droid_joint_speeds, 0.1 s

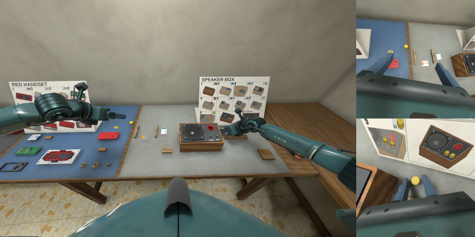R joints 49 50 -69 77 -106 34 -7, 598 -280 22, 55 33 -77, 49 -87 -2, 34. L joints 85 77 -92 120 -121 46 42, 509 297 218, 68 -19 -71, -25 -97 3, 110. Torso joints 434. Base. Head 0 43. Camera 112 0 565, 73 0 -68, 0 -100 0

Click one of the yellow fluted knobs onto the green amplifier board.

[0.00, 0.00, 0.00, -0.02, 0.08, 0.00, -0.11, 0.69, 0.00, 0.00, 0.00, 0.00, 0.00, 0.00, 0.00, 0.00, 0.000, 0.000, 0.000, 0.00, 0.00, 0.00]
